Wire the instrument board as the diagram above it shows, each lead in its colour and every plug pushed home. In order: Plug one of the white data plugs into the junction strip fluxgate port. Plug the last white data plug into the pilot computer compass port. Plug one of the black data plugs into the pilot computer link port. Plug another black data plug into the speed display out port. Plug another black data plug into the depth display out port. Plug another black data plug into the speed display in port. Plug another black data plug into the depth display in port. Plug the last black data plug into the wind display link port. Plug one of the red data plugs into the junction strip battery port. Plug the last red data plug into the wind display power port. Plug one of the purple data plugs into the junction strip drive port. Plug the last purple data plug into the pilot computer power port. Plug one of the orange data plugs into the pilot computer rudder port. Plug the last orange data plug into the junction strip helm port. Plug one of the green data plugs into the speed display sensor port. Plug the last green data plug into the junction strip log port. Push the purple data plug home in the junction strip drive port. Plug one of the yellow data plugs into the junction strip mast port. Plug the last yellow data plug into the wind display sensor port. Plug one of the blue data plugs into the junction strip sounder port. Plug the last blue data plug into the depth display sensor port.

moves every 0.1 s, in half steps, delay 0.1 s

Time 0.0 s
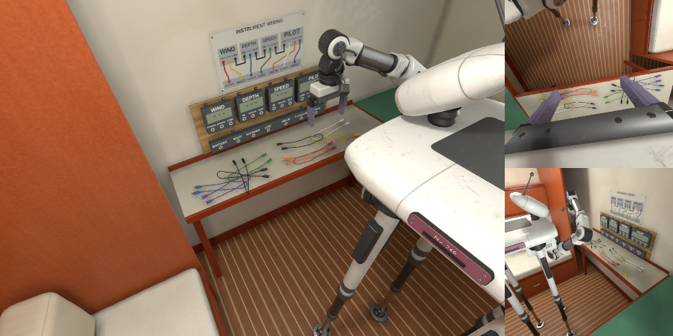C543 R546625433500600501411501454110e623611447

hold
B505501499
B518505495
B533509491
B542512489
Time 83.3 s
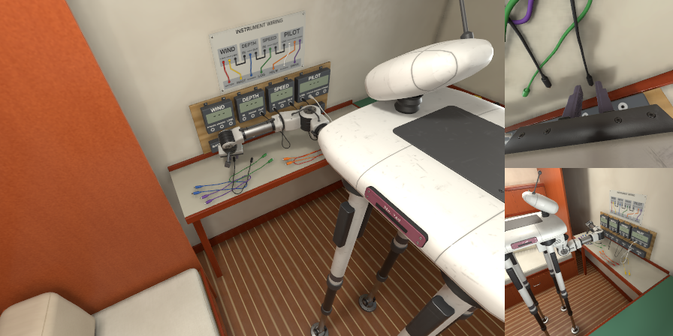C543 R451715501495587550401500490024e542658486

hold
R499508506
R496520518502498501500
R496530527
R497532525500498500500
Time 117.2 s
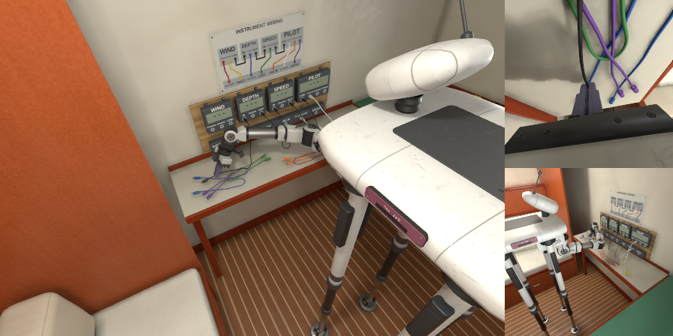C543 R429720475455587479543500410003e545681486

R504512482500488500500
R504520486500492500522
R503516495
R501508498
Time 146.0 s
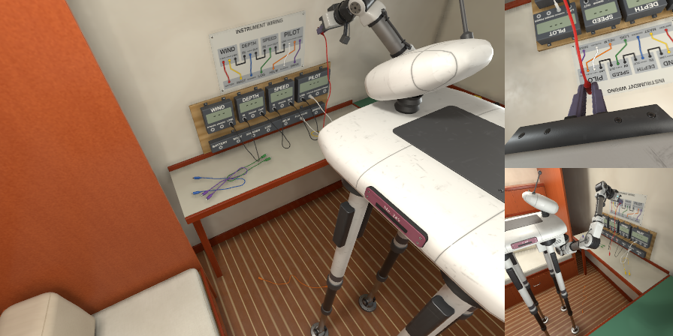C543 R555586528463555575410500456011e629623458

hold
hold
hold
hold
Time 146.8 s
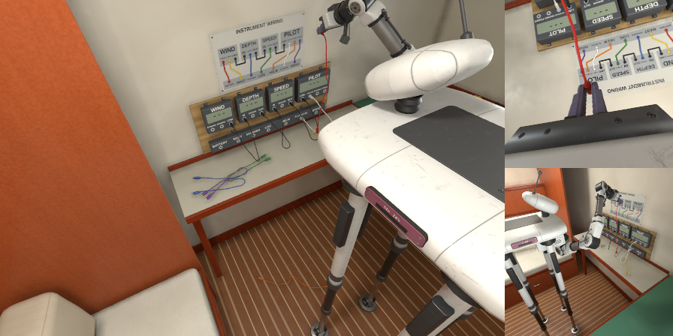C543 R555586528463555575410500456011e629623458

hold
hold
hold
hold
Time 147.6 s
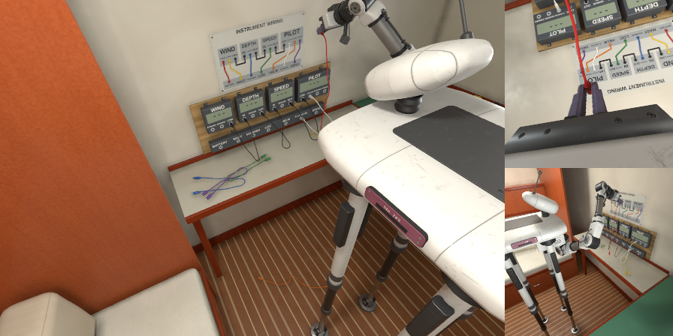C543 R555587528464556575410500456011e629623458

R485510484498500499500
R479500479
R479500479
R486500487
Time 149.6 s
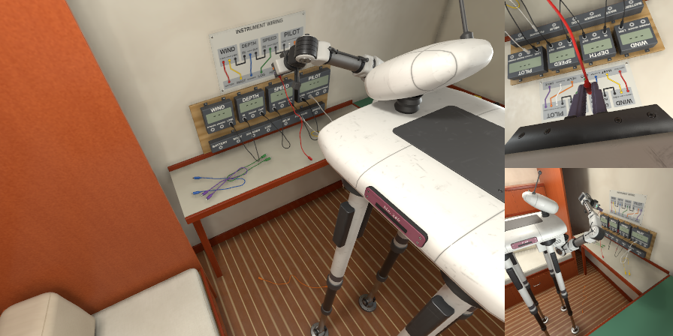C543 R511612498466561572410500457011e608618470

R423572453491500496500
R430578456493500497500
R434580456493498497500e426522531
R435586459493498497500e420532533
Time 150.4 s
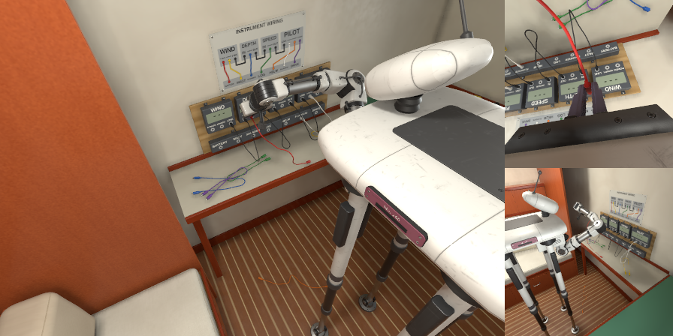C543 R479646478471572562410500457011e576622481

R457606478489500495500e452530513
R464606479489498495500
R466608482489498495500
R467610487489500495500e457550515
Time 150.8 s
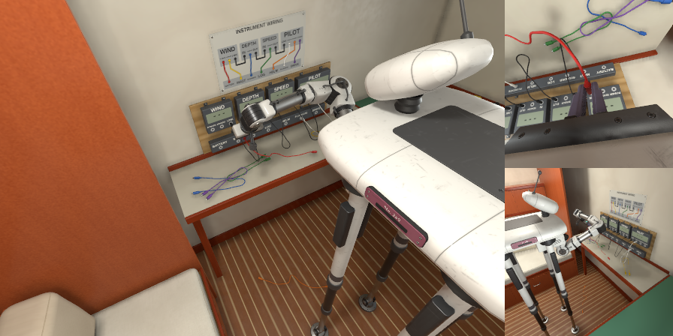C543 R470668473473578557410501457011e564629484

R467608491487500494500e459548512
R462602506489500495500e463550509
R454596527490500498500e465556508
R447580548493500497500e472550507
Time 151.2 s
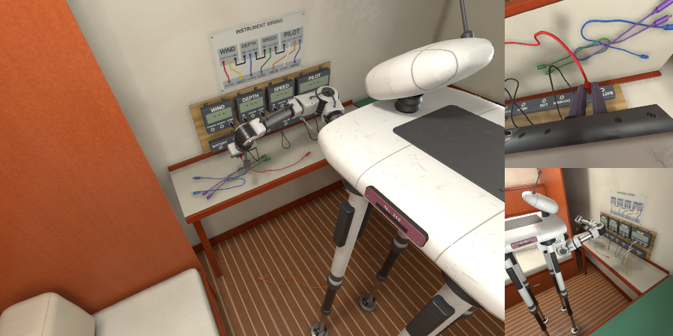C543 R462691472477583550410501457011e555640487

R444564567495500497500e472540502
R443548579496500498500e475540502
R444538586e474534499
R449530586498500499500e473528496
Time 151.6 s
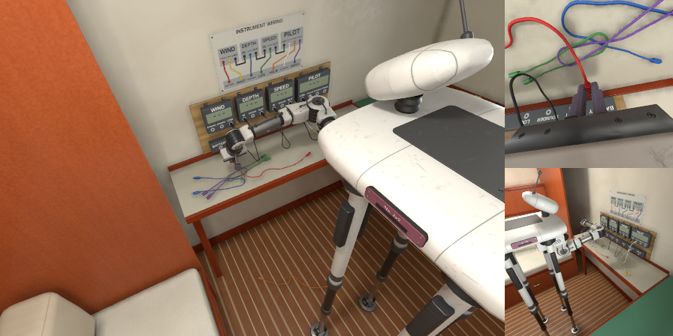C543 R451705485479586546410501457011e548650487

R453518582e474520494
R462510571e478514494
R474504556e485508495
R487498533
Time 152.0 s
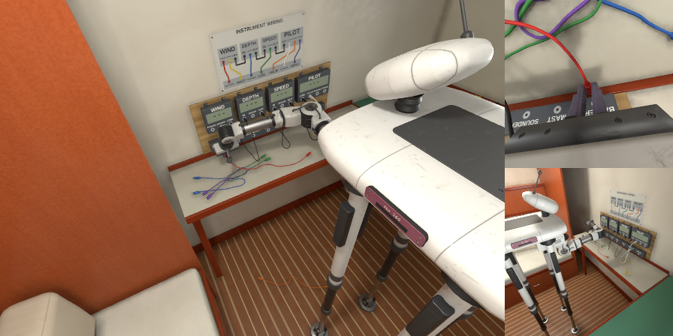C543 R441711502479587545410501457011e542654486

hold
R499496502
hold
R499498502
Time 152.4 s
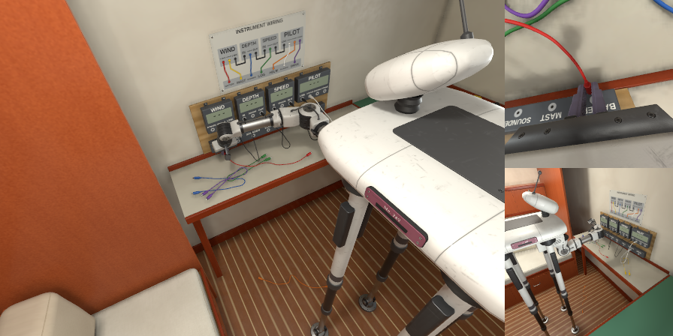C543 R439710506479587545410501457011e541655486

R493496510502498501500
R488494516
R486494520502498501500
R489496519502500501500
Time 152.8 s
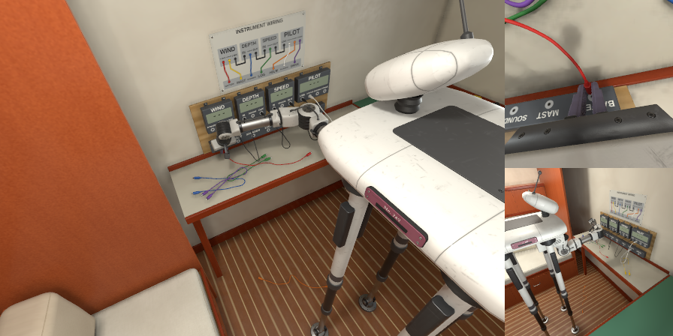C543 R438710508478586546410501456011e541655485

R492500518
R492502516
R491502515
R492502516
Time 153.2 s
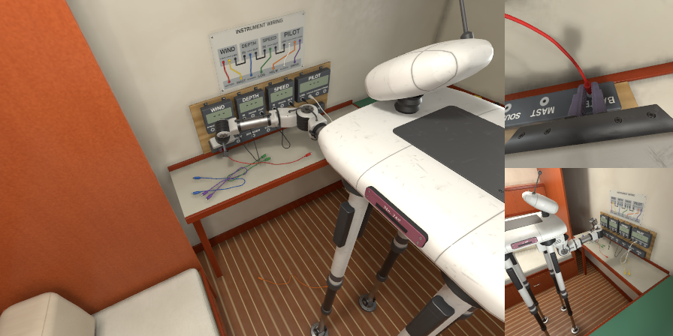C543 R436709512478586546410501456011e539656485

R492504518
R491506520
R492506516
hold
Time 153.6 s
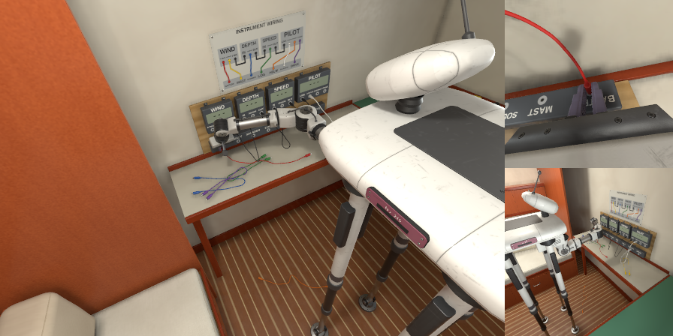C543 R435709513479586546410501456011e537657484

hold
R496504509
R500502504503500504513e505492503
R501502503
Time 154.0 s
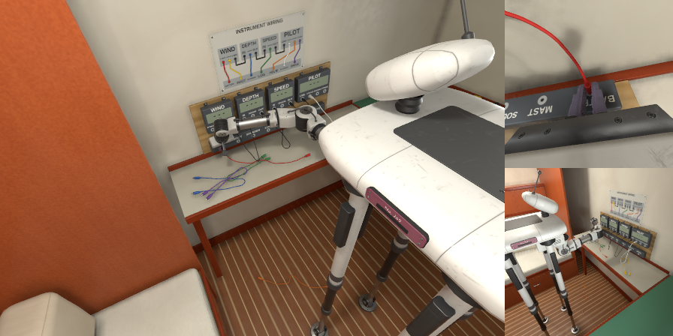C543 R435709513479586546410501457011e538657484

hold
hold
hold
hold
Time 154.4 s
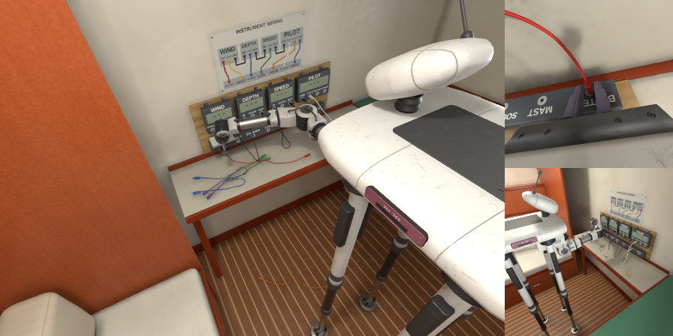C543 R435710514478586547410500456024e538656485

R501496498
R506480487
R514464471
R525462446
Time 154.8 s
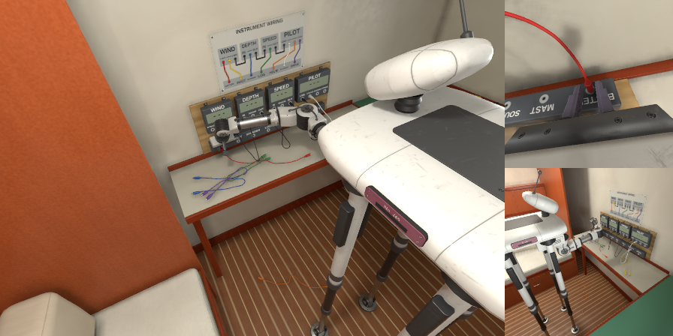C543 R435708513478586547410500457024e539655485

R535472426e526472506
R543484414e532472506
R547494405e524482505
R548500401e522486504
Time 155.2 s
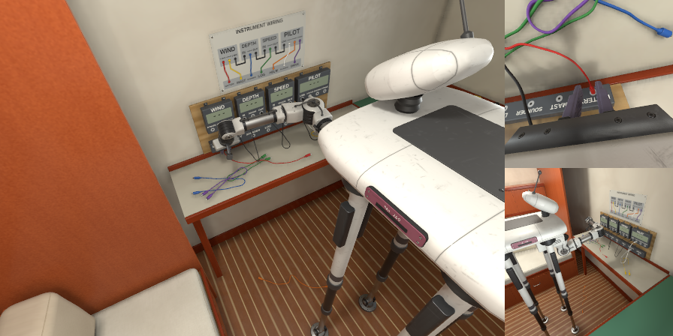C543 R444702496477585547410500456024e545649486

R550502402e514490502
R559502413498508499500e514488502
R572502430498520499500e514490502
R590506474498540499500e526494506
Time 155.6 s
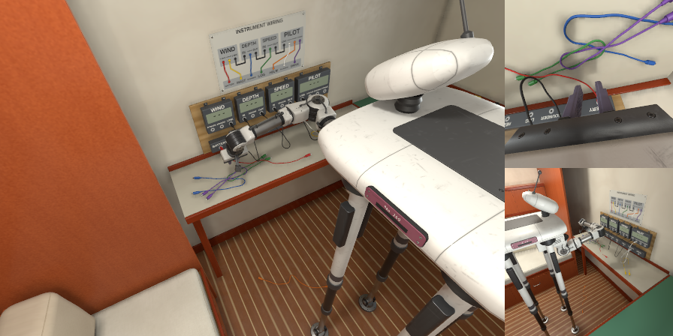C543 R455702477479585548408500460024e549647487

R604508518498558499500e540496508
R609510540498566499500e550498510
R609510545498566499500e553482505
R609508545499564497500e557466500
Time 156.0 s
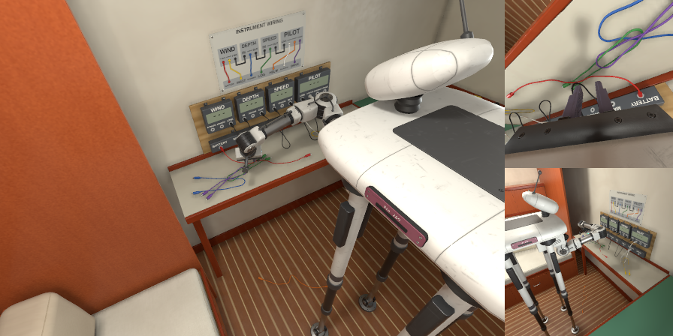C543 R477704480499586551400499499024e557646488

R609508545499562497500e562474500
R608508542498560499500e565494502
R607510541500560500500e571494500
R607508541500560500500e567472489
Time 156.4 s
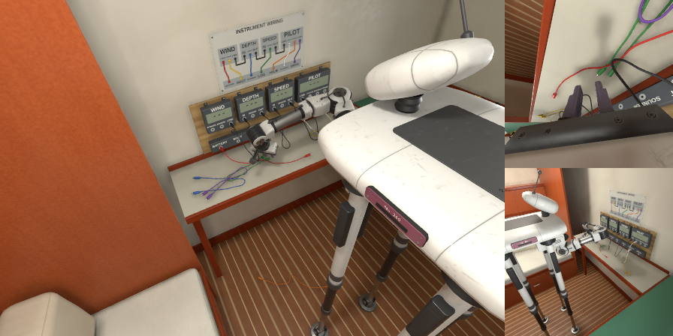C543 R500706489522586546410500543024e570641489

R605506540500560500500e566470487
R604506542500562500500e571488489
R602510541498562499500e570504491
R598518537498556499500e564510490
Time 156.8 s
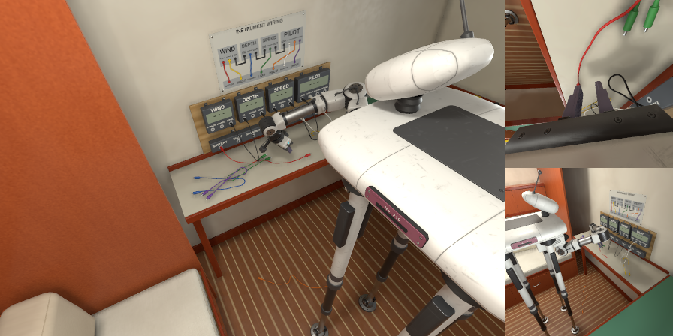C543 R522707497539586532437500578024e585637487

R587526532500548500500e560514490
R564536523500530500500
R539540516500512500500
R516526508
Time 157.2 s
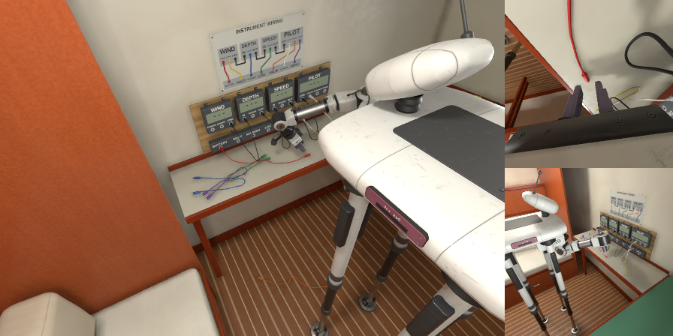C543 R538713503546587518463500593024e598640485

hold
hold
hold
R501502498500496500500
R504504495500494500500
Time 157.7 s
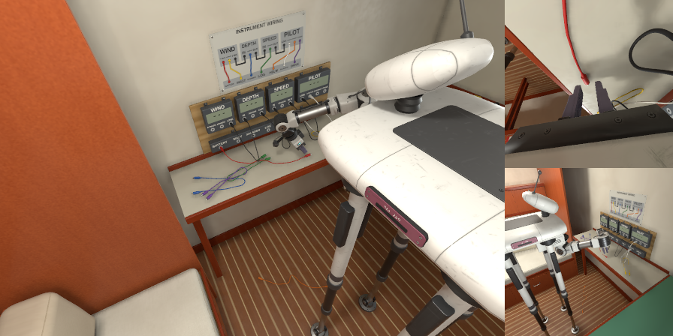C543 R540716504546587518463500593024e599642485

R505506494500492500500
R505508494500492500500
R508514497500492500500
R512520499500492500500
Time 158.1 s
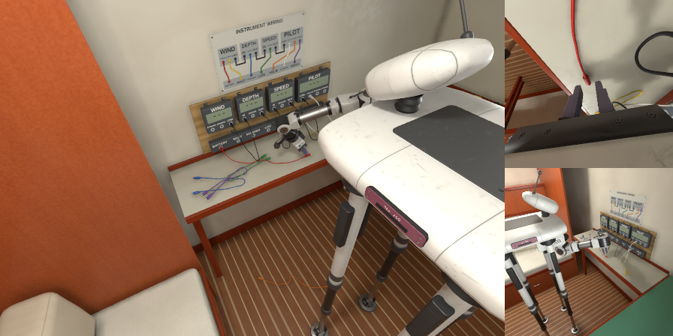C543 R540717503545587521458500591024e601642484

R514526502
R516528508
R514526509e507506499
R511522505
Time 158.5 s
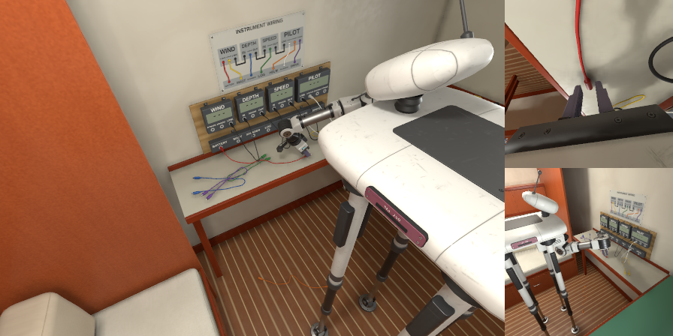C543 R543722503545587523455500589024e603645484

R505512503
hold
hold
R500502500500500500475
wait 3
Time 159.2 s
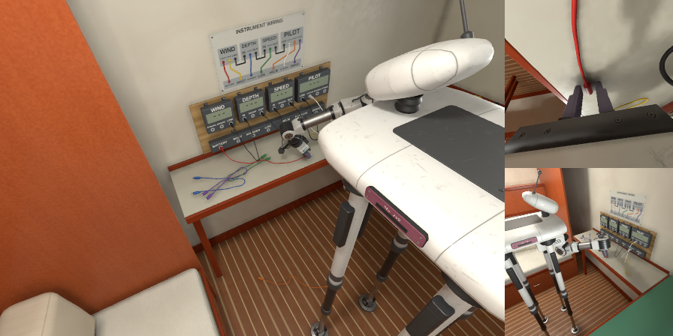C543 R545725504545587523455500589024e604645484

hold
hold
hold
hold
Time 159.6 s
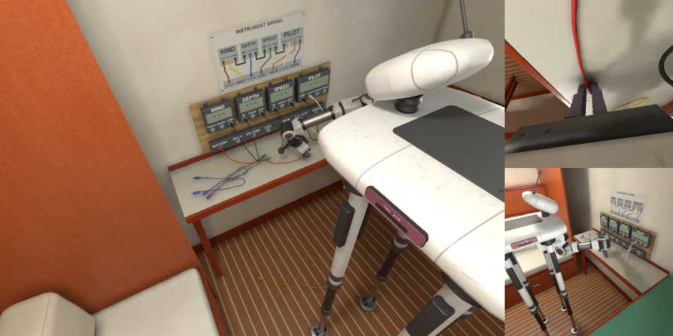C543 R545725504544587523455500589011e604645484

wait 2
R500476500
R498450499
R489430499500494500500
R472424498500488500500e486456491
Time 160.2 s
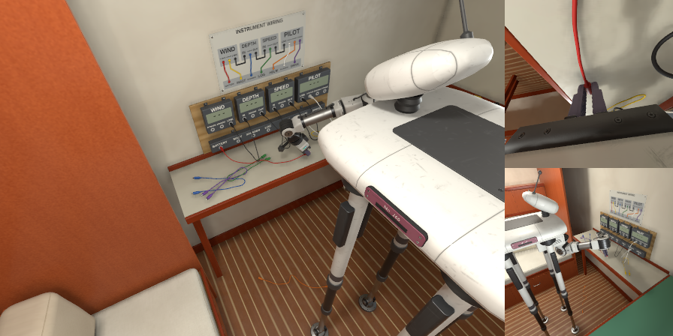C543 R545720504544587523455500589011e605643483

R442428497500474500500
R414436495500462500500
R400444491500454500500
R395450488500452500500e432474508
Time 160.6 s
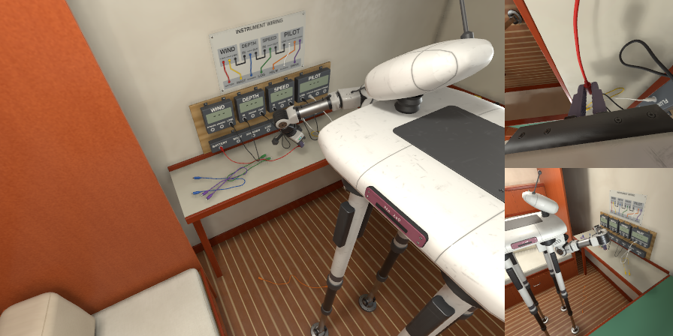C543 R536706504541587528443500582011e598636483

R391458482500452500500
R389464477500454500500
R389472472500454500500e425492505
R388476470500456500500e424492502
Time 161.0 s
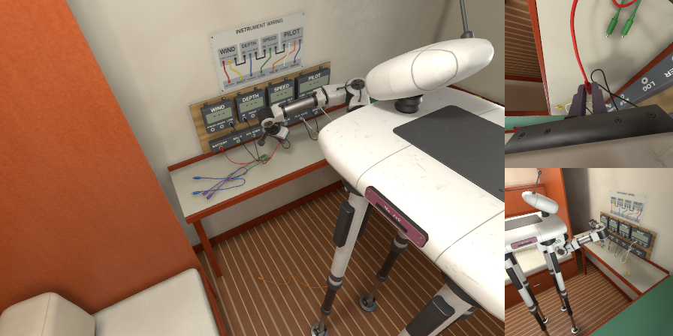C543 R510695500528587542416501554011e583632485

R388478465502456501500e425496500
R387480467501454503500e428498497
R386480471499454502500e429500496
R384478479500454500500e430504494
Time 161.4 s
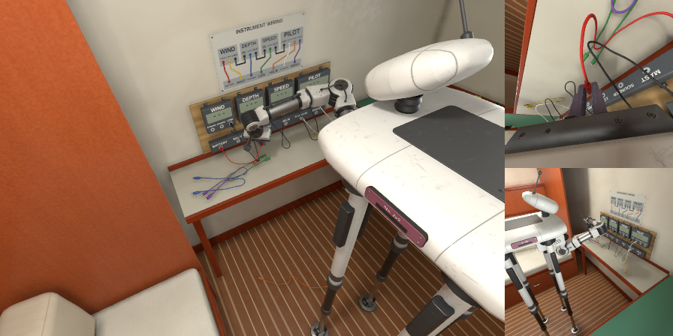C543 R487691493512586549403500524011e567631485

R383476491500452500500e435506492
R384476503499452502500e442514493
R384474516499452502500e443538500
R388474527499454502500e445540499
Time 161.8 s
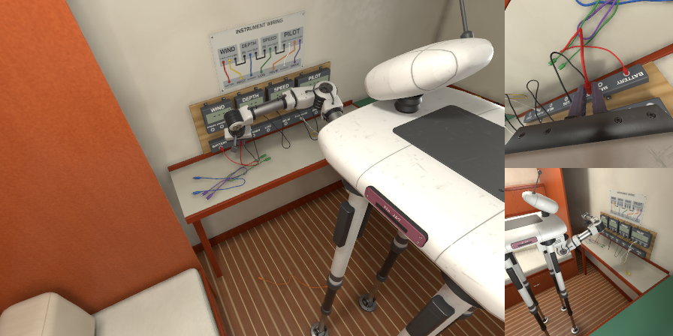C543 R462685491495587549401501489011e552632483

R398480538502458501500
R411482544502466501500
R437490550502480501500
R462498548499492502500
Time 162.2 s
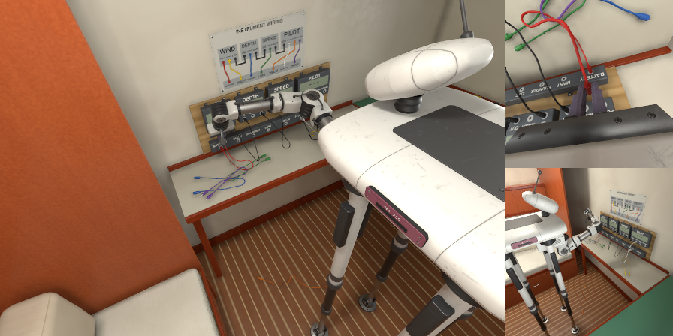C543 R440680497481587546408501460011e540639482

R483502532
hold
R501500503502500501500
hold
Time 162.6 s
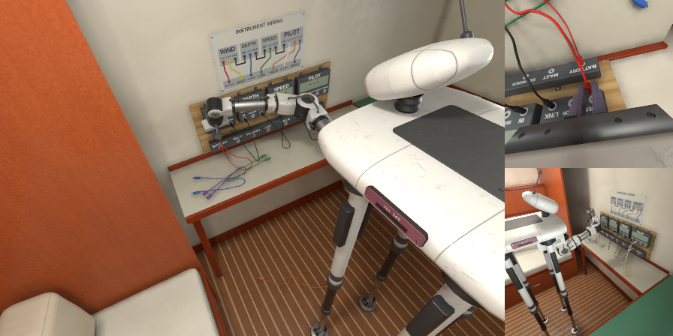C543 R434680504479587545410500457011e537641481

R501500503
R495498511
R489496519502500501500e492494494
R488498521
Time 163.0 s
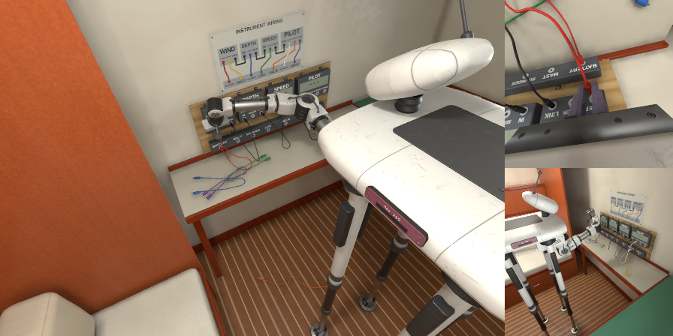C543 R434680505478587545410500457011e536641481

R489498519
R491500515
R492502516
R492502516
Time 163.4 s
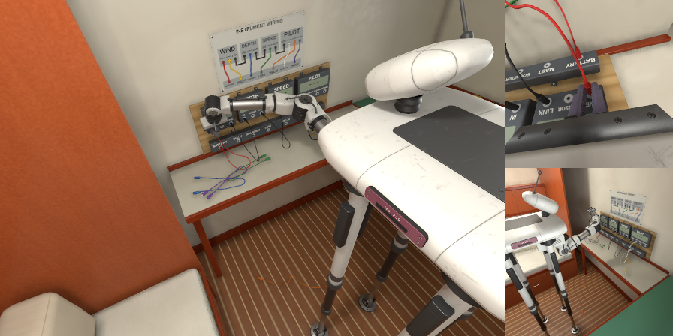C543 R432680509478586546410500457011e534641480

R492504518
R490506522
R489506524
hold
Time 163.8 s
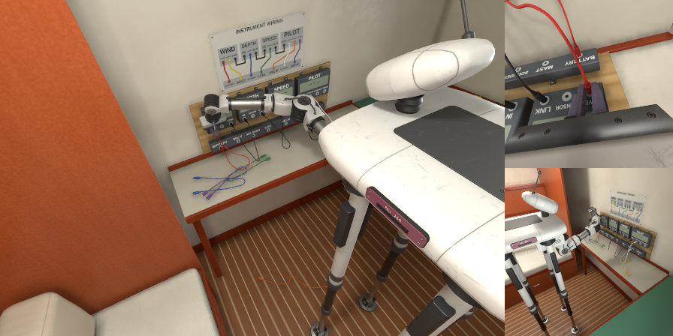C543 R431680511479587545410500457011e533642479

hold
R495504511
R498502504503500504513
R501502503
